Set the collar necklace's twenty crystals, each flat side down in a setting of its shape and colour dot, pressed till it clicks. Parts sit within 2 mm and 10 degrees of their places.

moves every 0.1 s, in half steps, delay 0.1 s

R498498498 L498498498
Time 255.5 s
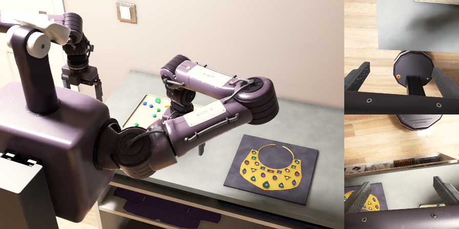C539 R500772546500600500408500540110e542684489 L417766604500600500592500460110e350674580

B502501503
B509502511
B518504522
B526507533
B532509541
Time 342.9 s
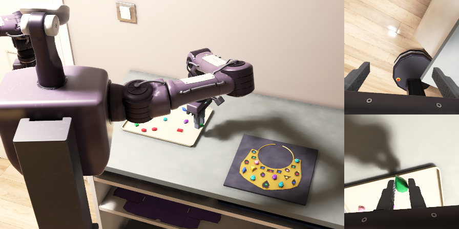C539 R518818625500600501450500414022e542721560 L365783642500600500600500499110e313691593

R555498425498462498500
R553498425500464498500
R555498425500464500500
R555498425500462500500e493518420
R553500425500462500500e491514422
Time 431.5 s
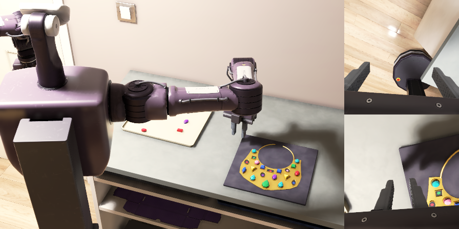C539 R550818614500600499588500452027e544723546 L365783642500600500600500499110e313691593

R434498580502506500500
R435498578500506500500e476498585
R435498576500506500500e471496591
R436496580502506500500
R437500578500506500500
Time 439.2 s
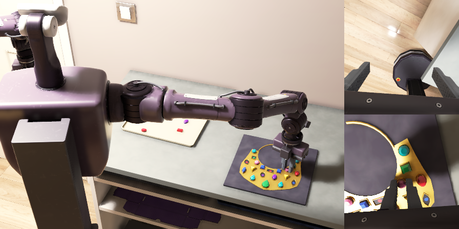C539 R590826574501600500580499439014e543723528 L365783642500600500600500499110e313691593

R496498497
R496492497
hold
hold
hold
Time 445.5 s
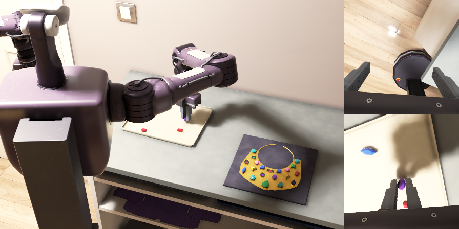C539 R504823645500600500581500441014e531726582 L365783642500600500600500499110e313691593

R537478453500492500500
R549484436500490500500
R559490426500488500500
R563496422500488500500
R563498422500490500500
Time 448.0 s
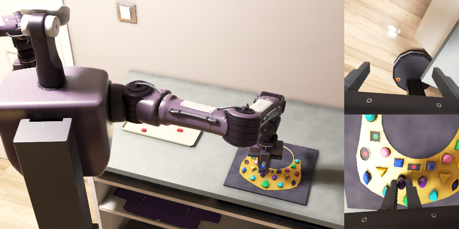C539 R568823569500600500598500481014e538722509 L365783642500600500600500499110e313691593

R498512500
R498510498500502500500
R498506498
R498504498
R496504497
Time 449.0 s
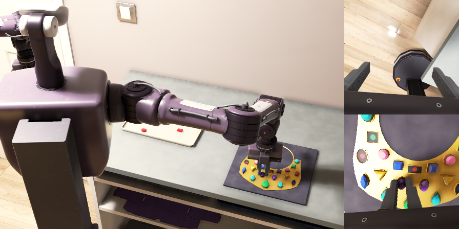C539 R568826569500600500598500480014e539722511 L365783642500600500600500499110e313691593

R498518498
R498510498
R496502497
R496496497
R496492497e498506498
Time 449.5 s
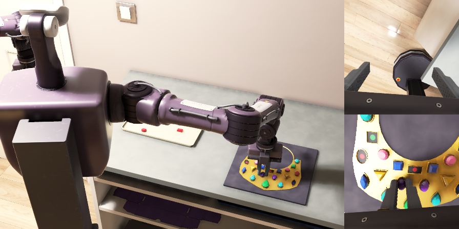C539 R568826569500600500598500479014e539722511 L365783642500600500600500500110e313691593

hold
hold
hold
R498496498
hold
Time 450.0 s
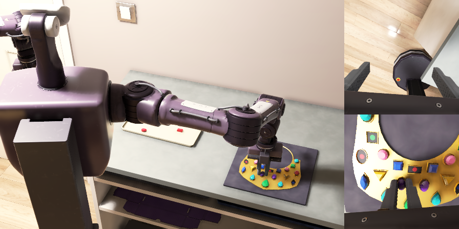C539 R568826569500600500598500480014e538722510 L365783642500600500600500500110e313691593

R498500498
R498502498500500498510
R498500498500500500505
R498498498500500500500
hold
hold
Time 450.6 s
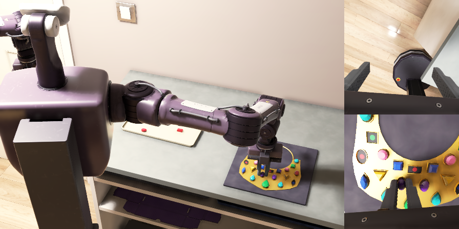C539 R568826569500600500598500480018e538722510 L365783642500600500600500499110e313691593

hold
R498496498
R498486498
R496476499
R489472505
R478474511500502500514
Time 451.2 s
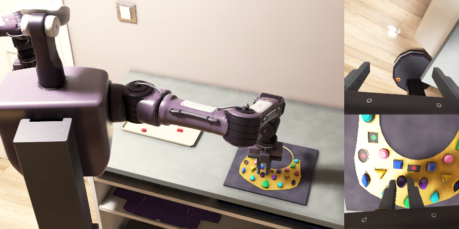C539 R568824569500600500598500480019e538722509 L365783642500600500600500499110e313691593

R458478522
R443482532500502500500
R423488544500504500500e507510519
R410492554500504500500e512516530
R405496557500504500500
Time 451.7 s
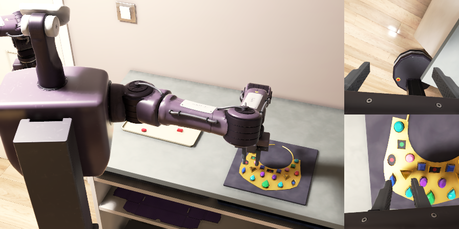C539 R555819577500600500597500477033e538722510 L365783642500600500600500499110e313691593

R403498557
R403498555500502500500
R403498555500504500500
R403498555
R403498557502504502500
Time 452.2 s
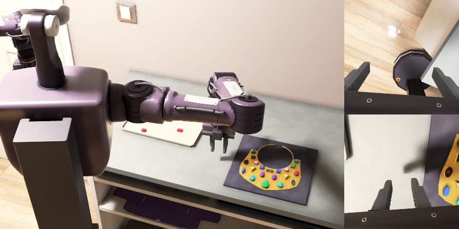C539 R529818593501600500597499474033e543723526 L365783642500600500600500499110e313691593

R405498557502504502500
R405498555500504500500
R403498557
R403498557500504500500e477498618
R405498557e468496615
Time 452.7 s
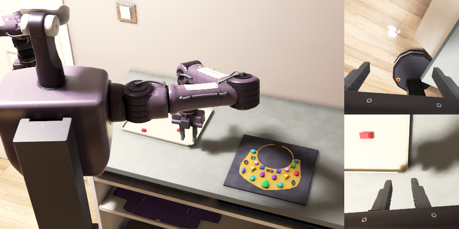C539 R503818609500600500596500471033e543724554 L365783642500600500600500500110e313691593

R405498557502504500500e456500611
R403500555e446502608
R406504553500502500500
R416510549500504500500
R430514541
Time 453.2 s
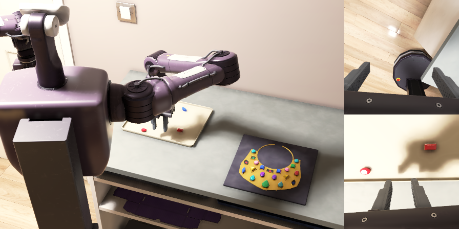C539 R476819626501600500595499468033e530724584 L365783642500600500600500500110e313691593

R447516531502502502500
R463518521502504502500
R478518511
R487514504
R496508501
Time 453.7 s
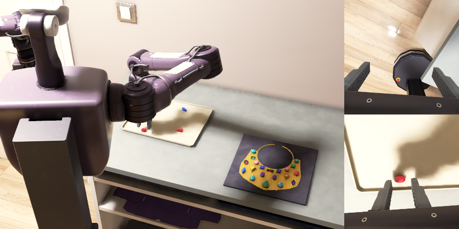C539 R463824634500600500594500465033e520727595 L365783642500600500600500500110e313691593

hold
hold
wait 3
R502498498
hold
hold
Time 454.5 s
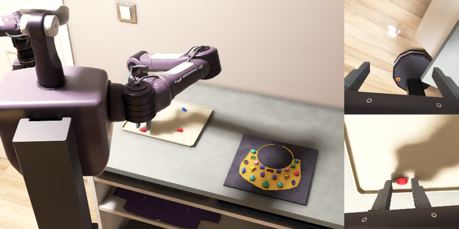C539 R462825634500600500594500465033e519728596 L365783642500600500600500499110e313691593

hold
R500506498
R500512498
R498512498
R498506498
R500502498
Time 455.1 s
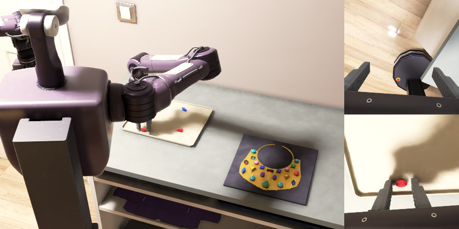C539 R463827634500600500594500465033e519729596 L365783642500600500600500499110e313691593

R500500498
hold
R500498498500502500467
hold
hold
hold
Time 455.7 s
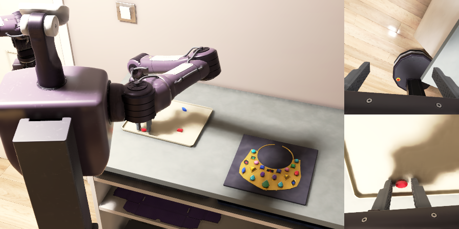C539 R463828634500600500593500464030e519729596 L365783642500600500600500499110e313691593

hold
hold
hold
R498486498
R501474496
R507468493500506498500
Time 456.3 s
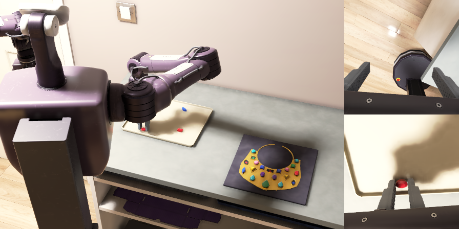C539 R462826634500600500593500464020e519729596 L365783642500600500600500499110e313691593

R518468488500516498500
R533472480500526500500
R551480471500532502500
R568486463500534500500e546486448
R579492457500534500500e550490434
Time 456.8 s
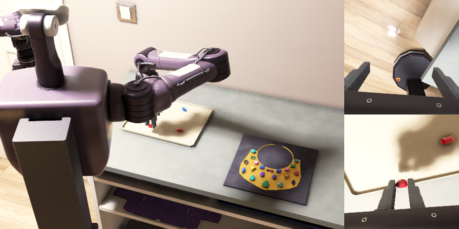C539 R472819629500600500584500445020e526726589 L365783642500600500600500499110e313691593

R581496455500534500500e549498426
R583498453498536500500e543500423
R583498455498536500500e537498422
R581498455500534500500
R581498453500534498500
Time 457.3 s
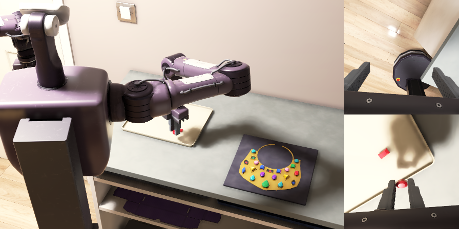C539 R495818617500600500561500421020e539724567 L365783642500600500600500499110e313691593

R583500453500534498500
R581500455500534500500
R581498455500536500500
R583498455500536500500
R581498455500534500500
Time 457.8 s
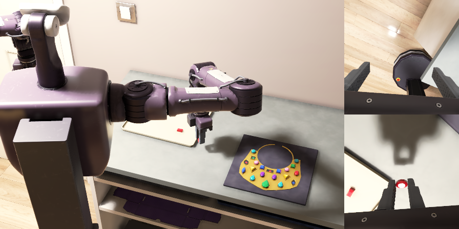C539 R518818605500600500531500405020e544723543 L365783642500600500600500499110e313691593

R581498453500534498500
R581498453500536498500e492500444
R581500455500536500500e490504454
R579504457500534500500e493502465
R570508459500534500500e494500473
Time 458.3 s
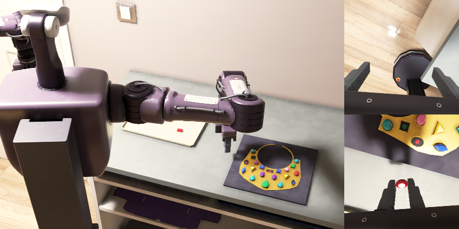C539 R541819593500600500497500400020e543723525 L365783642500600500600500499110e313691593

R559508466500534498500
R544510474500532498500
R531512480500528500500
R520510489500520500500
R509508493500514500500
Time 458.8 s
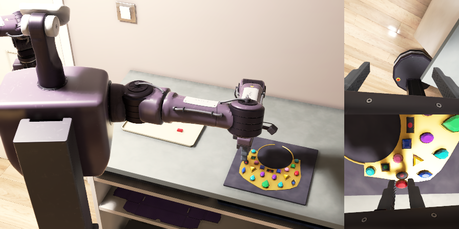C539 R555822586500600500468500405020e542723519 L365783642500600500600500499110e313691593

R503504496
hold
R498498498
hold
hold
hold
R496498497
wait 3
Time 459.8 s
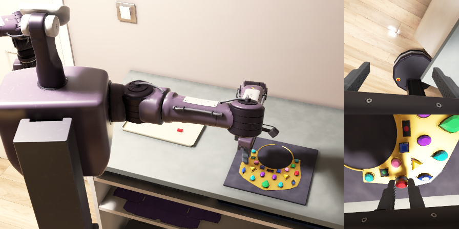C539 R556823585500600500464500407020e542723519 L365783642500600500600500500110e313691593

R498504500
R498510500
R498510498
R498506498500502498500
R498504498
R498504498500500500500
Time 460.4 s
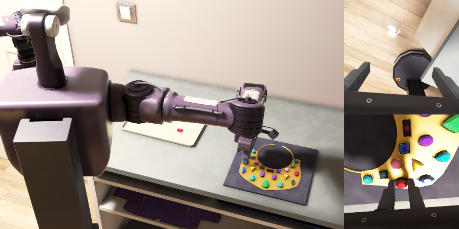C539 R556825585500600500464500407020e542723520 L365783642500600500600500499110e313691593

R498508498
R498512498
R498516498
R498518498
hold
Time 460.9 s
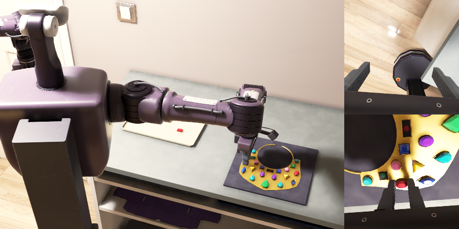C539 R556826585500600500464501407020e542722521 L365783642500600500600500499110e313691593

hold
R498510498
R498502498
R498498498
R498494498
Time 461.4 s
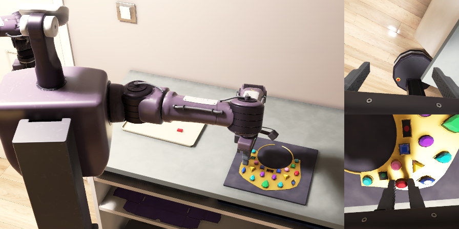C539 R556826585500600500464500407020e542722521 L365783642500600500600500500110e313691593

R496492499
hold
hold
R498496498
hold
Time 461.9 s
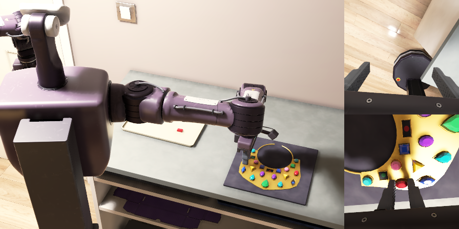C539 R556826585500600500464500407020e542722521 L365783642500600500600500499110e313691593

R498500498
R498502498500500500510
R498502498500500500506
hold
hold
hold
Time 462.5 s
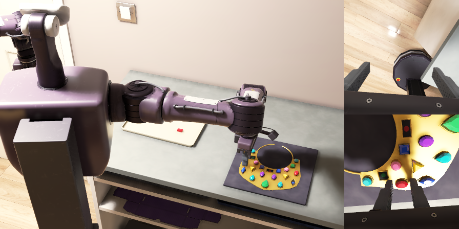C539 R556826585500600500464500407026e542722521 L365783642500600500600500500110e313691593

hold
R498496498
R498486498
R496476499e499506496
R492472503e499506496
R484474510500500500496e501504504
